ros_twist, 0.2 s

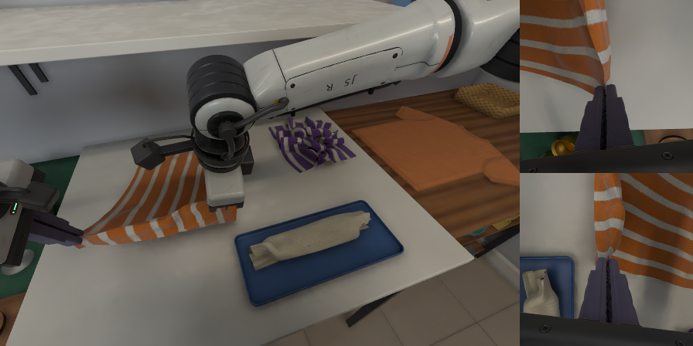R 431 17 911, 29 11 -95, 95 5 30, 2. L 405 287 894, 30 5 -95, -95 -2 -30, 2. Base. Head -10 45. Camera 150 -14 1257, 70 -12 -71, -17 -99 0

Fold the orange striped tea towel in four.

right_twist: {linear: {x: 0.000, y: 0.000, z: 0.000}, angular: {x: 0.00, y: 0.00, z: 0.00}}
right_gripper: {position: 0.000}
left_twist: {linear: {x: 0.000, y: 0.000, z: 0.000}, angular: {x: 0.00, y: 0.00, z: 0.00}}
left_gripper: {position: 0.000}
cmd_vel: {linear: {x: -0.059, y: -0.001}, angular: {z: 0.12}}
head: {pan: 0.00, tilt: 0.00}
